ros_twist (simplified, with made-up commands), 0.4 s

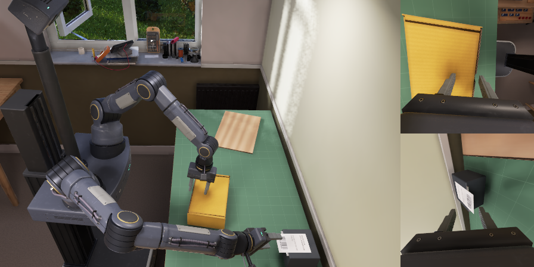R 781 -267 112, 78 42 -47, -50 -5 -86, 54. L 499 -36 88, -14 -10 -99, -99 6 13, 55. Base. Camera 559 -904 1078, -5 78 -62, 100 9 2

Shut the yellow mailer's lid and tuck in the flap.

right_twist: {linear: {x: 0.057, y: 0.025, z: -0.037}, angular: {x: 0.01, y: 0.00, z: 0.00}}
right_gripper: {position: 0.054}
left_twist: {linear: {x: 0.019, y: 0.035, z: 0.068}, angular: {x: 0.00, y: 0.00, z: 0.00}}
left_gripper: {position: 0.055}
cmd_vel: {linear: {x: 0.000, y: 0.000}, angular: {z: 0.000}}
